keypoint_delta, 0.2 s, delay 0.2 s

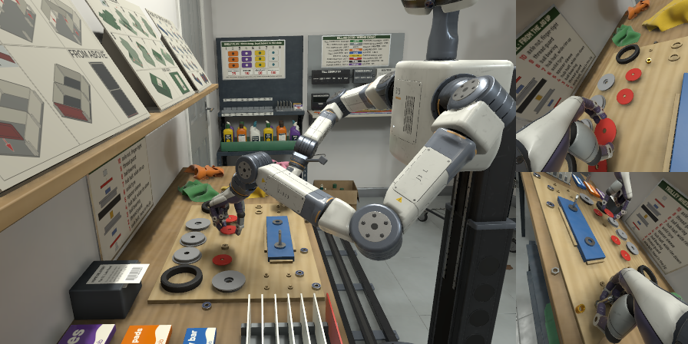R 93 500 1205, 1 100 0, -80 0 -61, 0, tips 18 35 106, 19 53 108, 6 43 71, -10 40 63, -21 39 57. L -89 444 923, 0 100 -1, 79 0 -61, 43, tips 15 -19 124, 24 -77 125, 6 -77 125, -9 -41 58, -21 -41 52. Base. Camera 522, -1 29 96, 100 2 0

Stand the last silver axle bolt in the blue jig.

R496448481495500500498499497t501506498i501493497m500500496r500500496l500501497 L581479483488501510512501491t502489498i499506499m500505499r499499499l500500500 B500500500
